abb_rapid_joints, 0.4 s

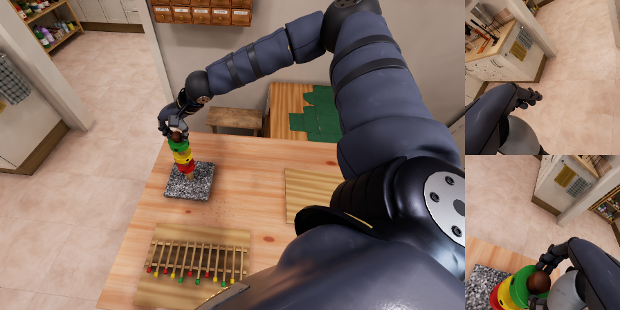R joints 105 43 -125 104 69 -32 41, 567 -150 289, 0 0 -100, 84 54 0, 37, tips 15 21 124, 24 73 125, 7 73 125, -10 40 66, -21 39 59. L joints 55 68 -20 112 70 -98 28, 496 384 507, 0 0 -100, -100 0 0, 96, tips 15 12 123, 21 -106 124, 4 -106 125, -13 -107 122, -28 -104 102. Torso joints 805. Base. Head -35 53. Camera 110 -43 767, 49 -35 -80, -58 -81 0
T_ROB_R: MoveAbsJ [105.1,43.5,-125.0,104.1,69.3,-31.7,41.4], vmax, fine, tool0;
T_ROB_R: g_MoveTo 36.8;
T_ROB_R: Set_thumb [14.8,20.9,124.2];
T_ROB_R: Set_index [23.7,72.8,125.3];
T_ROB_R: Set_middle [6.6,72.7,124.9];
T_ROB_R: Set_ring [-9.7,40.0,65.7];
T_ROB_R: Set_little [-21.4,39.3,59.4];
T_ROB_L: MoveAbsJ [55.1,67.5,-19.5,112.2,70.1,-97.8,28.1], vmax, fine, tool0;
T_ROB_L: g_MoveTo 96.0;
T_ROB_L: Set_thumb [15.1,12.0,123.1];
T_ROB_L: Set_index [21.1,-105.7,124.2];
T_ROB_L: Set_middle [4.0,-106.2,125.3];
T_ROB_L: Set_ring [-12.5,-106.9,121.5];
T_ROB_L: Set_little [-28.1,-104.4,102.2];
Set_torso [804.6];
Set_base [0.0,0.0,0.0];
Set_head [-35.5,53.2];

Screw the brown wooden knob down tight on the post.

T_ROB_R: MoveAbsJ [101.9,42.1,-120.0,108.0,53.8,-47.7,71.4], vmax, fine, tool0;
T_ROB_R: g_MoveTo 10.3;
T_ROB_R: Set_thumb [16.5,36.7,121.6];
T_ROB_R: Set_index [22.7,62.9,123.9];
T_ROB_R: Set_middle [6.1,64.0,123.5];
T_ROB_R: Set_ring [-9.7,40.0,64.7];
T_ROB_R: Set_little [-20.8,39.4,59.0];
T_ROB_L: MoveAbsJ [55.1,67.5,-19.5,112.2,70.2,-97.9,28.2], vmax, fine, tool0;
Set_head [-35.3,53.2];
